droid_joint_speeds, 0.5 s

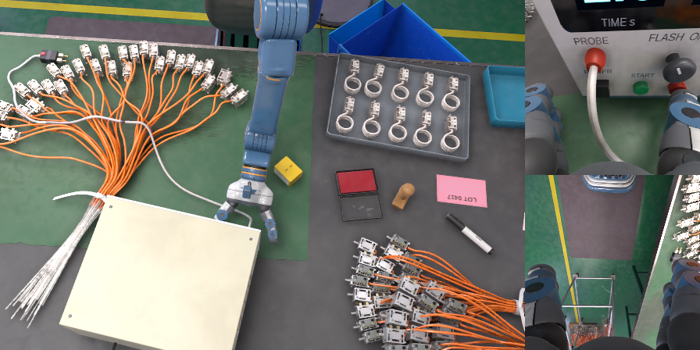R joints -28 37 6 86 -21 71 -47, 443 39 357, 0 0 -100, 0 100 0, 115, tips 0 -72 116, 15 70 117, -15 70 117. L joints 104 55 13 90 -15 -48 86, 0 812 45, 12 89 -43, 99 -13 0, 115, tips 0 72 116, 15 -71 117, -15 -71 117. Torso joints 241. Camera -13 1216 1221, -2 -42 -91, -100 -5 4

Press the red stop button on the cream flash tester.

[0.00, 0.01, 0.00, -0.01, 0.00, 0.00, 0.00, 0.00, 0.000, 0.000, 0.000, 0.000, 0.000, 0.000, 0.000, 0.000, 0.000, -0.02, 0.03, 0.00, -0.10, 0.01, 0.07, 0.01, 0.00, 0.000, 0.000, 0.000, 0.000, 0.000, 0.000, 0.000, 0.000, 0.000, 0.000]
